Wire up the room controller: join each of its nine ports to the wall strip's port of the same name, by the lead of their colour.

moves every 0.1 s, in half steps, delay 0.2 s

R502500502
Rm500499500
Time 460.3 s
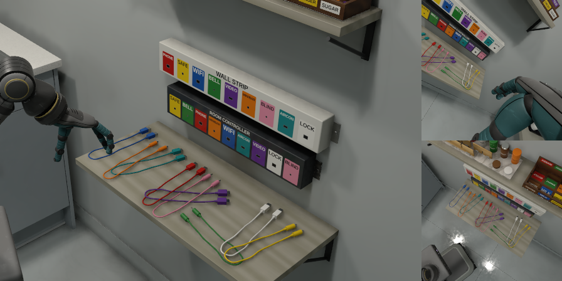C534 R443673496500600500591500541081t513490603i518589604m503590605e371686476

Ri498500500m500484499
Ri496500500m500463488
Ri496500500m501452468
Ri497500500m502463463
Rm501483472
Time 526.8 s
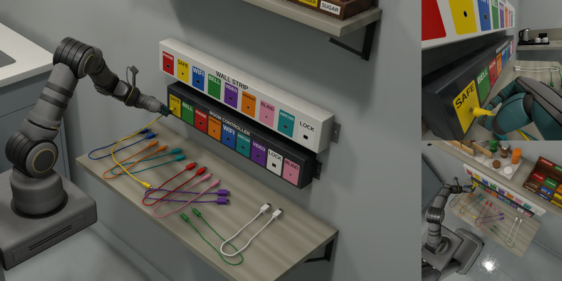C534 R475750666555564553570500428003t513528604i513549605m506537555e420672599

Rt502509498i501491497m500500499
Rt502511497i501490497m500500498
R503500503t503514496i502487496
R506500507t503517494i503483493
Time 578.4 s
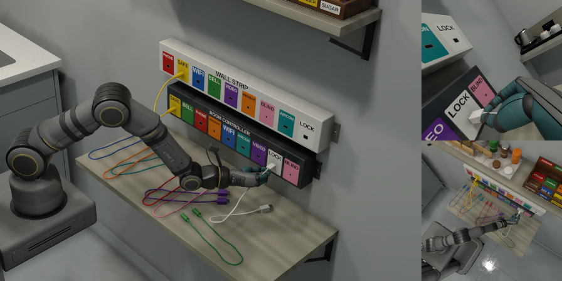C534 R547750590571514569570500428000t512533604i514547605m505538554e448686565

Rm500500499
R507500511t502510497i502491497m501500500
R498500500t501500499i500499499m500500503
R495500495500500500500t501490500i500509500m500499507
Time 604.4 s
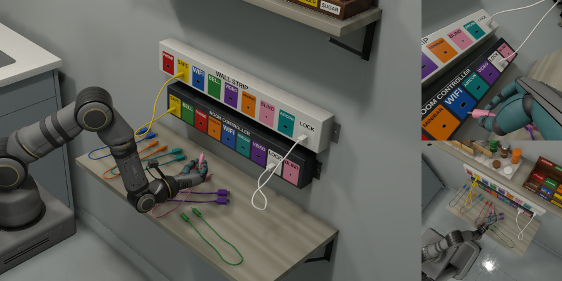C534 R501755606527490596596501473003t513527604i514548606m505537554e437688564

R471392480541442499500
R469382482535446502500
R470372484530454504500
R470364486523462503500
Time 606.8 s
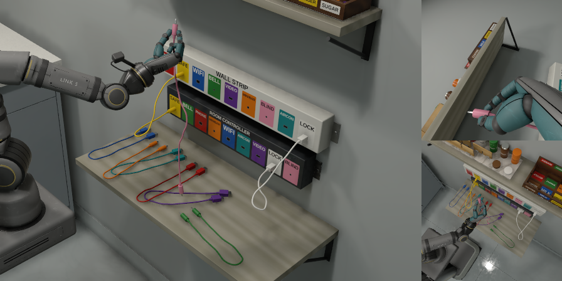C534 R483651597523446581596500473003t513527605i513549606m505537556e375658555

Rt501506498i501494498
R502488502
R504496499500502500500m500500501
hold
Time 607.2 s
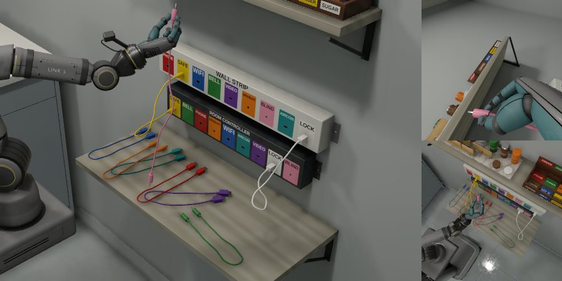C534 R483643597536447576590500457003t513527604i513549606m505537555e368659555

hold
hold
hold
hold
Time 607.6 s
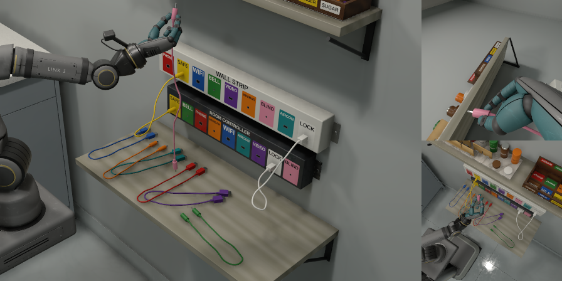C534 R483643597537447576590500457003t513527604i514549606m505537556e368659555

hold
hold
hold
hold
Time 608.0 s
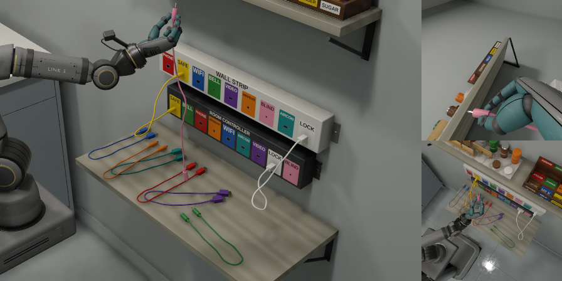C534 R483643597537446576590500457003t513527604i514549606m505537556e368659555

hold
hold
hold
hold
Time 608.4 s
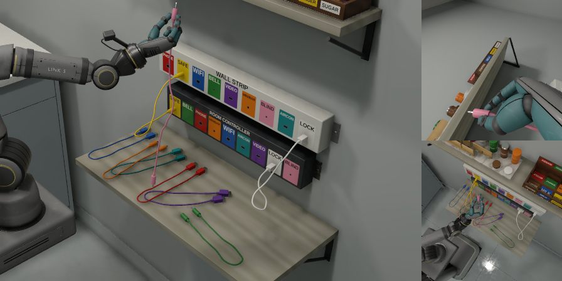C534 R483643597537446576590500457003t513527604i514549606m505537556e368659555

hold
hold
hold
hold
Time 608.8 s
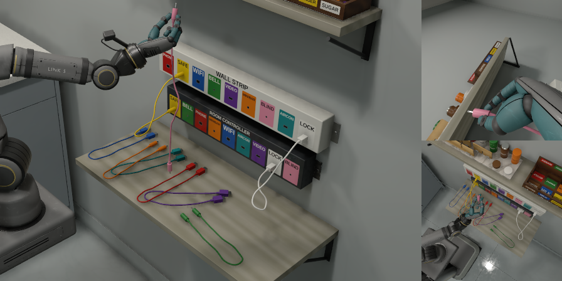C534 R483643597537446576590500457003t513527604i514549606m505537556e368659555

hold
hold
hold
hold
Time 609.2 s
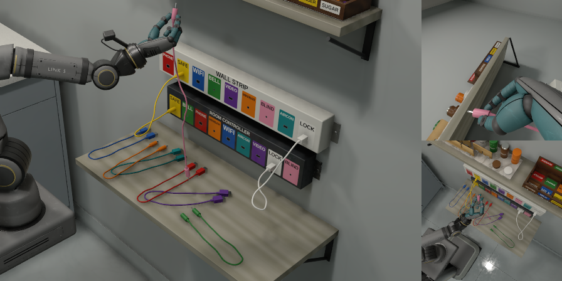C534 R483643597537446576590500457003t513527604i514549606m505537556e368659555

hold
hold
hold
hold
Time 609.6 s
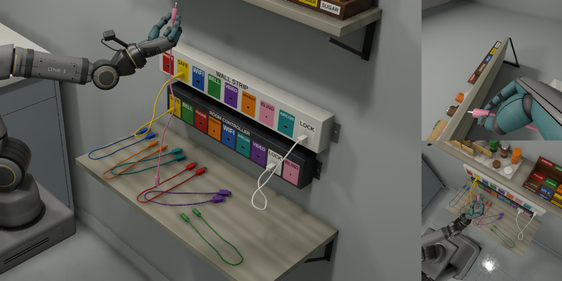C534 R483643597537446576590500457003t513527604i514549606m505537556e368659555

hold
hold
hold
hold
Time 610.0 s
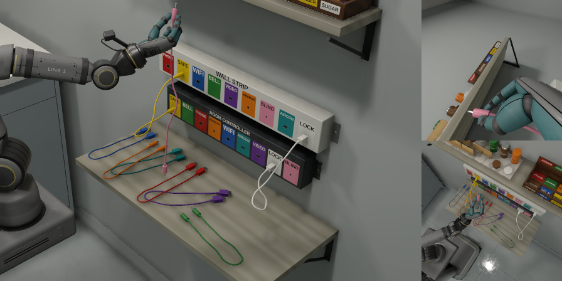C534 R483643597537446576590500457003t513527604i514549606m505537556e368659555

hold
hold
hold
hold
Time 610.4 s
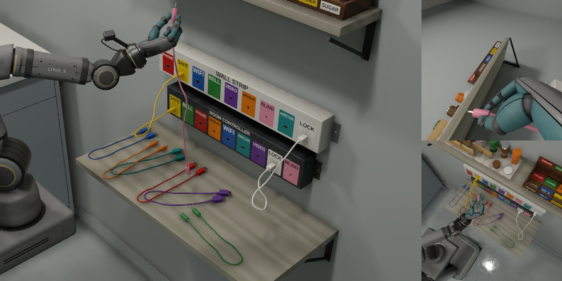C534 R483643597537446576590500457003t513527604i514549606m505537556e368659555

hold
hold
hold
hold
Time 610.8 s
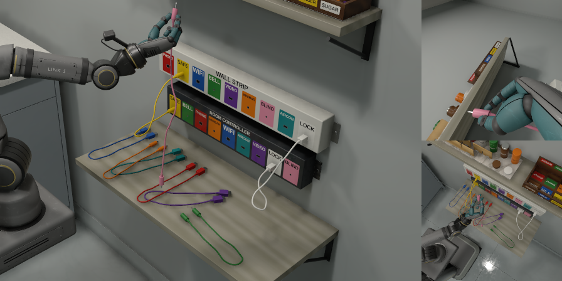C534 R483643597537446576590500457003t513527604i514549606m505537556e368659555

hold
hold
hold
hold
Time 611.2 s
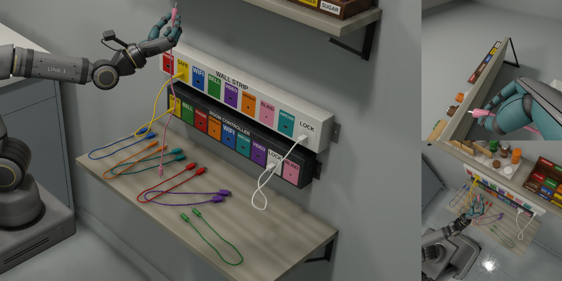C534 R483643597537446576590500457003t513527604i514549606m505537556e368659555

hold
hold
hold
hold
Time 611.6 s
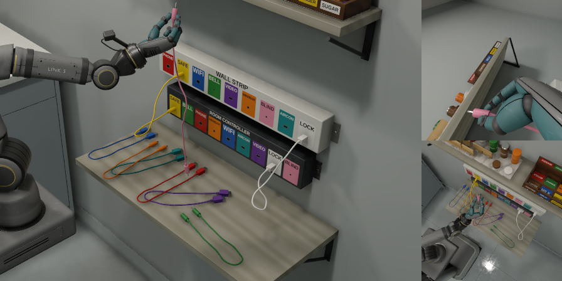C534 R483643597537446576590500457003t513527604i514549606m505537556e368659555

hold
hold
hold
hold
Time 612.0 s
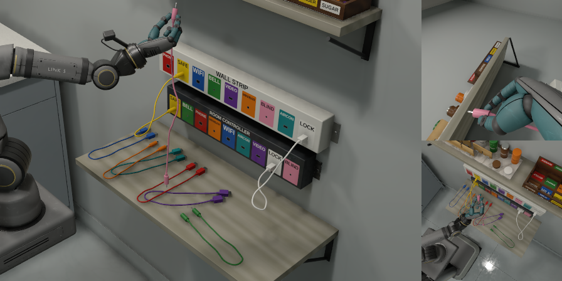C534 R483643597537446576590500457003t513527604i514549606m505537556e368659555

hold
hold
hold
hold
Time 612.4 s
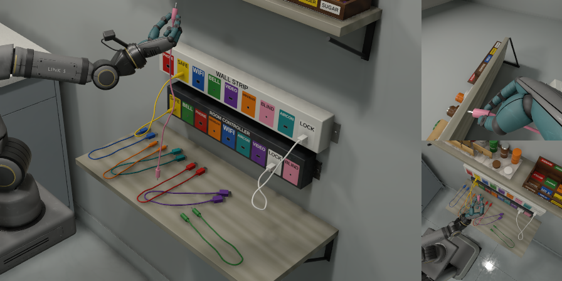C534 R483643597537446576590500457003t513527604i514549606m505537556e368659555

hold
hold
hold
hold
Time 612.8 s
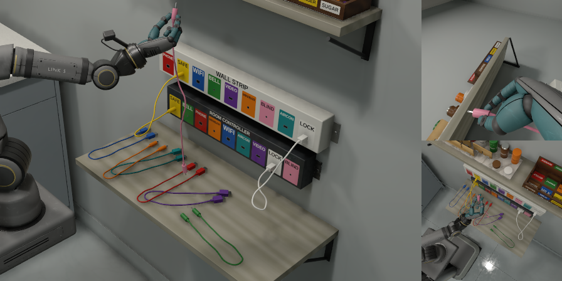C534 R483643597537446576590500457003t513527604i514549606m505537556e368659555

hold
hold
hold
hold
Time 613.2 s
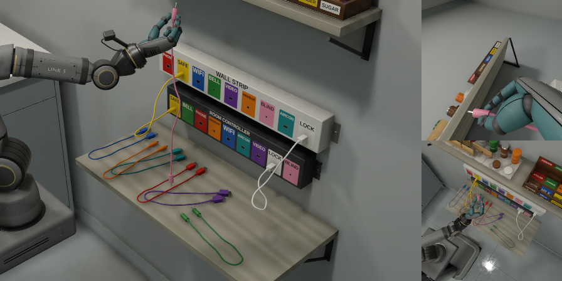C534 R483643597537446576590500457003t513527604i514549606m505537556e368659555

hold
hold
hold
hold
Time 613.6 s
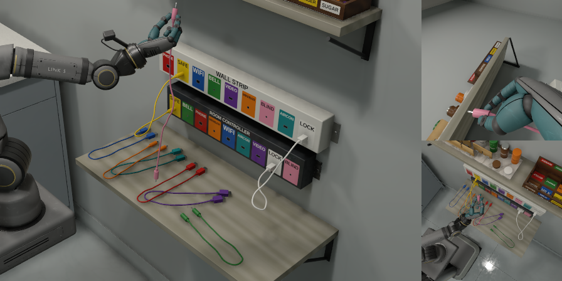C534 R483643597537446576590500457003t513527604i514549606m505537556e368659555

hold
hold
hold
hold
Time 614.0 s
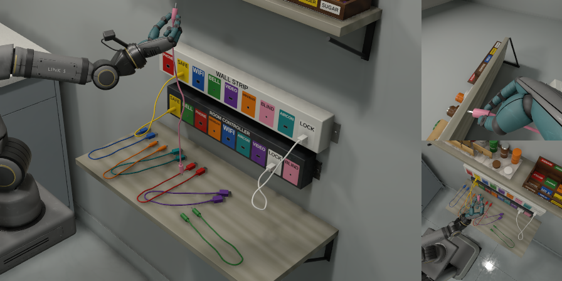C534 R483643597537446576590500457003t513527604i514549606m505537556e368659555

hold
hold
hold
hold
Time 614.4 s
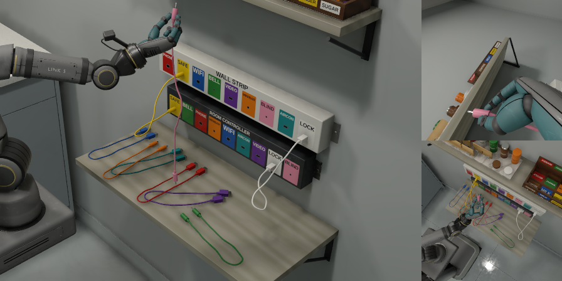C534 R483643597537446576590500457003t513527604i514549606m505537556e368659555

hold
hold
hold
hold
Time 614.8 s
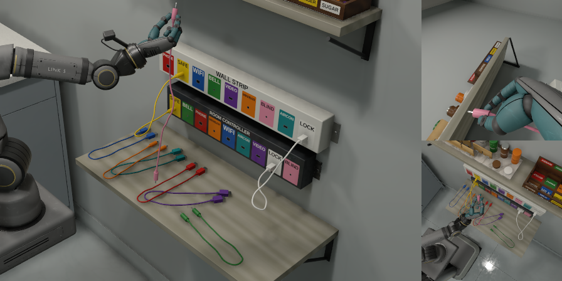C534 R483643597537446576590500457003t513527604i514549606m505537556e368659555

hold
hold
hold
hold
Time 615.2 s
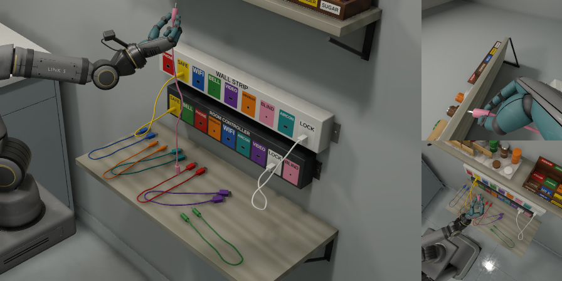C534 R483643597537446576590500457003t513527604i514549606m505537556e368659555

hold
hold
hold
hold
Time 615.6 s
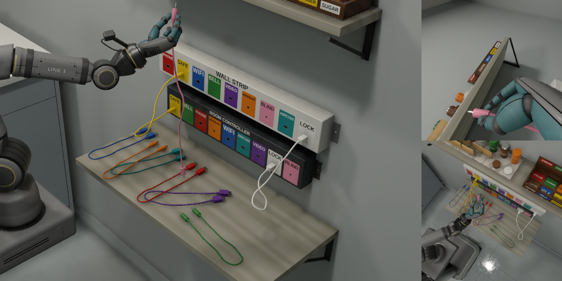C534 R483643597537446576590500457003t513527604i514549606m505537556e368659555

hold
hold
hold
R506502499
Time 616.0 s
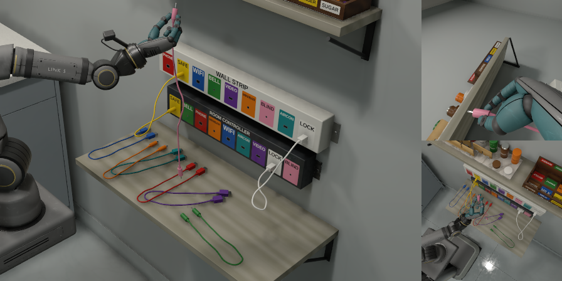C534 R483643597537446576590500457003t513527604i514549606m505537556e368659555

R512506497500502500500
R521510493500504500500
R531512491500506500500
R542518487498508500500
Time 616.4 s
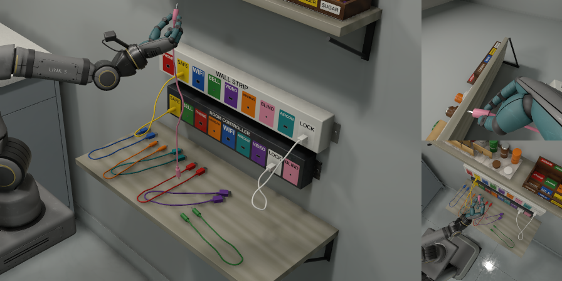C534 R484643596537446576590500456003t513527604i514549606m505537556e368659555

R549522483500510500500
R557526481500510500500
R561526480500510500500
R565528477500512500500
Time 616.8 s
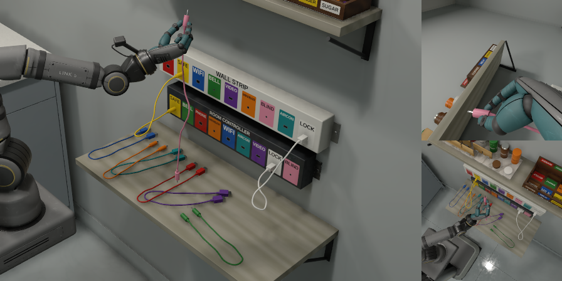C534 R491646594541447574588500452003t513527604i514549606m505537556e374658556

R566528475500512502500
R567528477500512500500
R565528477500512500500
R565530477500514500500
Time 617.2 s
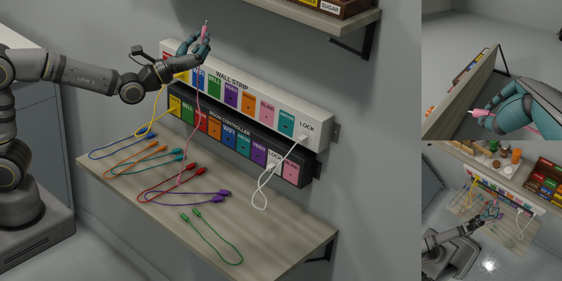C534 R503651590546447571584500446003t513527604i514549606m505537556e385658556

R565532477500514500500
R560546476498512502500
R552564476498510502500
R537588471495510505500
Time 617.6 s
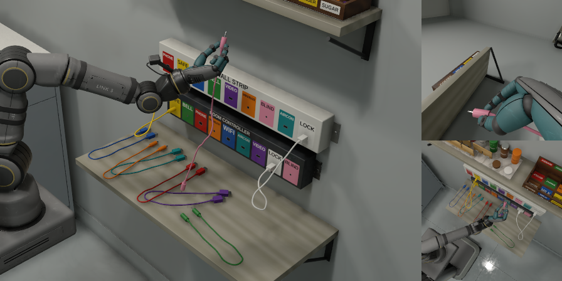C534 R514657586551447568580500440003t513527604i514549606m505537556e396659556

R519606465490510508500
R498616453483510514500
R483618444478510519500
R475614442473510526500
